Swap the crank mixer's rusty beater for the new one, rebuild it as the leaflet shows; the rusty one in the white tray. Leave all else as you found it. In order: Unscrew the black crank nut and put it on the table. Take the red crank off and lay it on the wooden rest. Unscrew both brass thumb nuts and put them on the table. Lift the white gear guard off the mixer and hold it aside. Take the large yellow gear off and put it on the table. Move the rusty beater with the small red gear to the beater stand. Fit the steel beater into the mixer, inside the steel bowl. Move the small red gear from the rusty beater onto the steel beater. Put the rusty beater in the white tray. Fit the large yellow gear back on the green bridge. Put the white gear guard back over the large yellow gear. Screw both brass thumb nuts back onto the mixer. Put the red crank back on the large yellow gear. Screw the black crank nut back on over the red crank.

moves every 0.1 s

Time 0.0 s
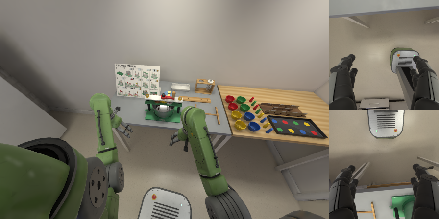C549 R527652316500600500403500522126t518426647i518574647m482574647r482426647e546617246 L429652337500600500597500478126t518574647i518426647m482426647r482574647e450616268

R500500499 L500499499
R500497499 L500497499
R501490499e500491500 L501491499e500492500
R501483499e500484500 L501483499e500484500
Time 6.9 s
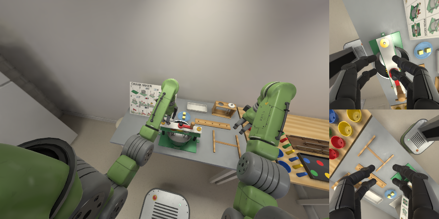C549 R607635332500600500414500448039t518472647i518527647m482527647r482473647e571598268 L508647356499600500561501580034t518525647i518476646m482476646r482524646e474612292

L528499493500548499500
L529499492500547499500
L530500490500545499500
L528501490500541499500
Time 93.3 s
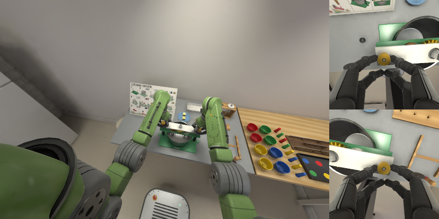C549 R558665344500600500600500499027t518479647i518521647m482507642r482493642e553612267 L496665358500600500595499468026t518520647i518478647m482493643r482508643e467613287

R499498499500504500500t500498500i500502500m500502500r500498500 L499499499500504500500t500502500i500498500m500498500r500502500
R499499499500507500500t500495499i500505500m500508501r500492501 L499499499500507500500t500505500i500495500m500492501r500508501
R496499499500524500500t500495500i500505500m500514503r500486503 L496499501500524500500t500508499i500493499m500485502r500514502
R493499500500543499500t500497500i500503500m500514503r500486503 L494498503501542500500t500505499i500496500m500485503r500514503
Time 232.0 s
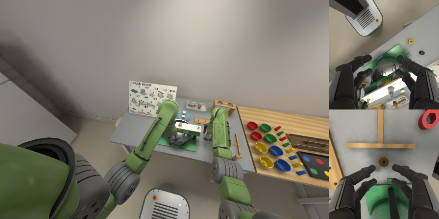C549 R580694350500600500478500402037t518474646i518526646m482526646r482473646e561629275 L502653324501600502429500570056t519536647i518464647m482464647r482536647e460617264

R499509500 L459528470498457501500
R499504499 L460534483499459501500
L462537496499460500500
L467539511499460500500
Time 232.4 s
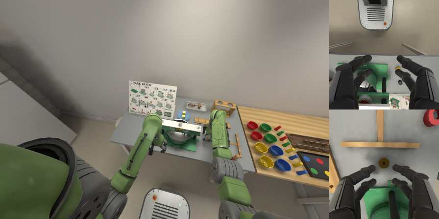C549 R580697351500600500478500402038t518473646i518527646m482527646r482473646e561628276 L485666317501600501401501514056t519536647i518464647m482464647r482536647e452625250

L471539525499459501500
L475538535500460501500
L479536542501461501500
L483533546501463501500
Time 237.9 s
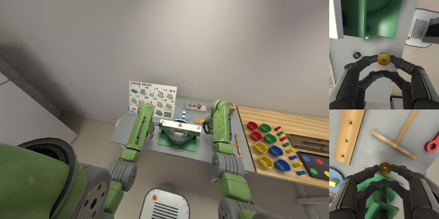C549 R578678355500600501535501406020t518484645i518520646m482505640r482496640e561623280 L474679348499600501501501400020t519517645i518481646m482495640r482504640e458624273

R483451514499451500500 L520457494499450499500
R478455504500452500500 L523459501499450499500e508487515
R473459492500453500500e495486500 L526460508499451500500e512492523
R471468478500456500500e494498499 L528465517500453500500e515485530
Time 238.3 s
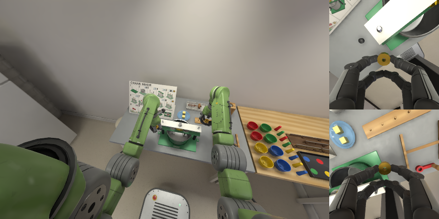C549 R569658357500600500589500454020t518484645i518520646m482505640r482496640e558612283 L484661349499600500569500428020t519517645i518481646m482495640r482504640e461616277

R470478468500459500500e494504493 L530471522500457500500e517478532
R475493468500468500500 L524485520500467499500
R483504475500479500500 L516497515501478499500
R492510485499489500500 L509505508501488500500
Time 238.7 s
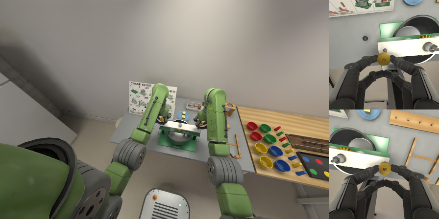C549 R558654346500600501600500501020t518484645i518520646m482505640r482496640e553617272 L494655358500600499595500470020t519517645i518481646m482495640r482504640e467610288

R497510495499496500500 L503508502
R499506499 L500506500500499499500
hold
hold
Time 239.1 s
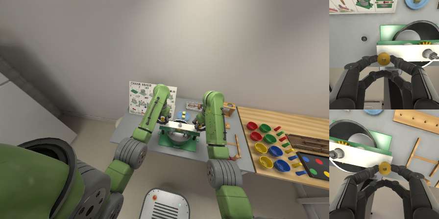C549 R557657345500600500600500504020t518484645i518520646m482505640r482496640e552619271 L495657359500600499597500474020t519517645i518481646m482495640r482504640e468611288

hold
hold
hold
L499500498
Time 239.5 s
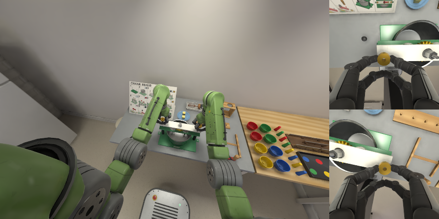C549 R558657345500600500600500504020t518484645i518520646m482505640r482496640e553619272 L495657359500600500597500474020t519517645i518481646m482495640r482504640e468611289

hold
hold
Rt500538476i500445457
hold
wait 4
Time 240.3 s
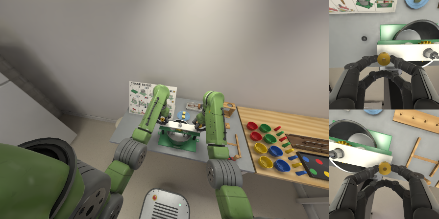C549 R558657345500600500600500504020t518484645i518520646m482505640r482496640e553619271 L495657358500600500597500474020t519517645i518481646m482495640r482504640e467611288

R500501499 L500500499
R499503498 L501502499
R499504498 L501504499501500500500
R499504499e500500501 L500504499
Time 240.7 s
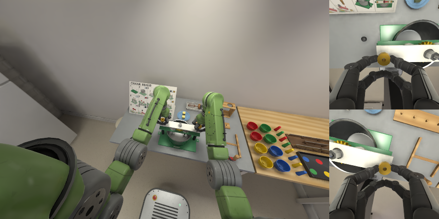C549 R557659345500600500600500504020t518484645i518520646m482505640r482496640e552620271 L495659358500600500597500474020t519517645i518481646m482495640r482504640e467612288

R500504499e500499501 L500504498
R500505498e500500500 L500504499t499462477i500554458m500536472
R500505498e500500500 L499505499
R500504499e500499500 L499504499
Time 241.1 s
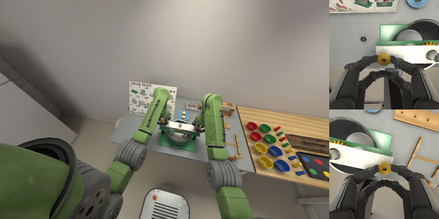C549 R557661345500600500600500504020t518484645i518520646m482505640r482496640e552620271 L495662359500600500597500474020t518517645i518481646m482495640r482504640e467614288

R500504499e500500500 L500504498
R500505499e500500500 L500504499
R500504499e500500501 L500503499
R500501499e500500501 L500501499
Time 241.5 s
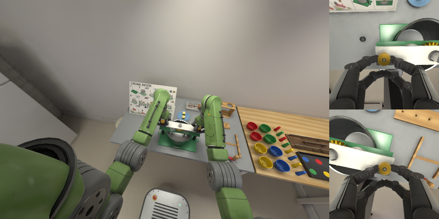C549 R557663345500600500600500504020t518484645i518520646m482505640r482496640e553620270 L496664359500600500597500474020t518518645i518481646m482495640r482504640e467615288

Re500500502
hold
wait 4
R497500500500523501500e499498501 L497500500500523500500
R493500501500546501500 L494500502500546500500
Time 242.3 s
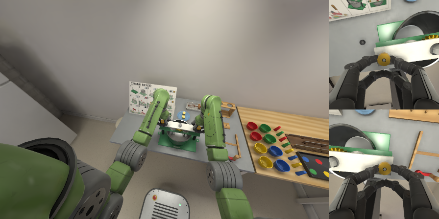C549 R556663345500600500598500481020t518484645i518520646m482505640r482496640e552619270 L495663359500600500588500452020t518517645i518481646m482495640r482504640e467615288

R493500502500554500500 L493499503500554500500
R493501504500555500500 L494500505500555500500
R495500505500555500500 L495500506500555500500
R496500506500555500500 L497499506500555501500
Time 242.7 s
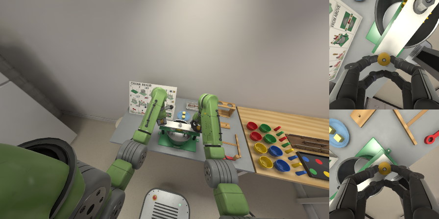C549 R554663347500600500552500414020t518484645i518520646m482505640r482496640e551622273 L492663362500600500523500403020t518518645i518481646m482495640r482504640e467619290

R498500507500555500500e500503509 L499499507500555501500
R499500507500555501500 L500500507500555500500
R501500507501555500500e501500509 L502500507500555500500e501503506
R503500507501555500500 L503500506500555500500
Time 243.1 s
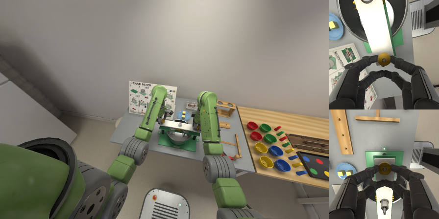C549 R553662351501600500471500404020t518484645i518520646m482505640r482496640e551622277 L493663365500600500443500418020t518518645i518481646m482495640r482504640e468620294

R504500506500555500500e502501508 L505500505500555500500e502500506
R505500505500555500500 L506500504500555500500
R507500503501555500500e503499504 L507499503500555500500
R508500502501555500500 L507500501500555500500
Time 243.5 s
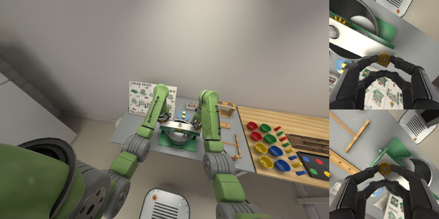C549 R556663353500600500410500457020t518484645i518520646m482505640r482496640e552623279 L496663367500600499401500487020t518518645i518481646m482495640r482504640e470621297

R508500500500555500500t500537477i500446457 L508499499501555500500
R508500499500555500500e504502503 L508499498501555500500e504502503
R508500497500555500500e503499500 L507500496500555500500e503499501
R507500495500555500500e503500498 L506500495500555500500e503499500
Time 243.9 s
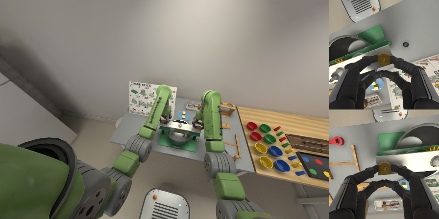C549 R560663353500600500408500539020t518484645i518520646m482505640r482496640e554624280 L499664366500600499424500565020t518517645i518481646m482495640r482504640e471623298

R506500494500555500500e502500496 L505499494500555500500e502499497
R505500493500555499500e502499494 L504499492500555500500e501499495
R504500492500555499500e501499493 L502500492501555500500e500499494
R502500491500555500500 L501500491500555499500e499500494
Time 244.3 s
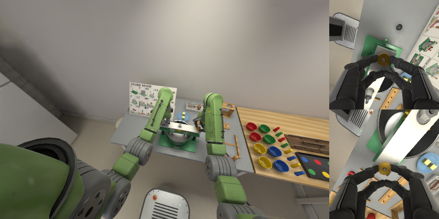C549 R562665350500600500467500594020t518484645i518520646m482505640r482496640e554626277 L501666363500600500497500600020t518517645i518481646m482495640r482504640e472625295

R501500491500555500500 L499499491500555500500e498500494
R499500491500555500500 L498500492500555500500e498500493
R497500491500555500500 L496500492500554500500i499553458e497502494
R496500492500554500500 L495499493500554500500
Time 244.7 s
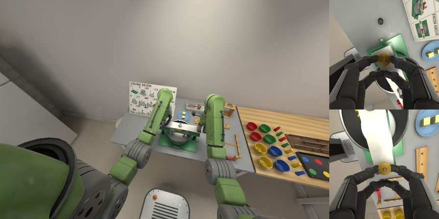C549 R561664347499600501548500588020t518483645i518520646m482505640r482496640e554629275 L500664360500600500572500570020t518518645i518481646m482495640r482504640e471623292

R494500493499554500500 L494500494500555500500t501462477i499553458
R494500494499551500500 L493500495500552500500i499553458
R496500496500532500500 L495499497500532500500i499553458
R498500498500512500500 L498499499500511500500i499553458
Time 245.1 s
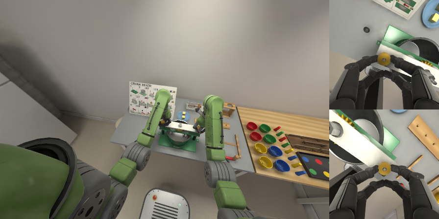C549 R559664345500600501588500547020t518483645i518520646m482505640r482496640e554629273 L497664358500600500598500518020t519518645i518481646m482495640r482504640e469627291

Li499553458
Lt499462477i499553458
Rt501530485i499455471m500471480r500529481 Lt499470484i499544471m500529480r500471480
R501499499500498500500t500511496i500482494m500489495r500511495 L500499499500498500500t500489496i499518494m500511495r500489495
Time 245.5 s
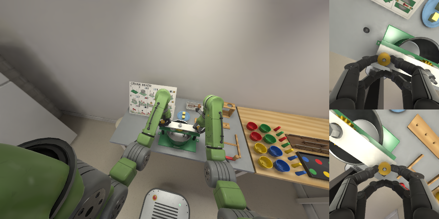C549 R559664345500600500589500546021t518483646i518520646m482505641r482495640e553629273 L497664358500600500599500517021t519518645i518481646m482495640r482505641e469627291

R502498499500496500500t500499500i500500501m500500501r500501500 L500497499500497500500t501500500i500500501m500500501r500500501
R501498500500496500500i500501500m500501500r500499500 L500497499500496500500t501501500i500499500m500499500r500501500
R501498499500496500500t500499499i500502500m500501499r500499499 L500498499500496500500t500501499i500499499m500499499r500501499
R501498499500496500500t500499499i500502499m500501499r500499499 L500498499500496500500t500501499i500499499m500499499r500501499
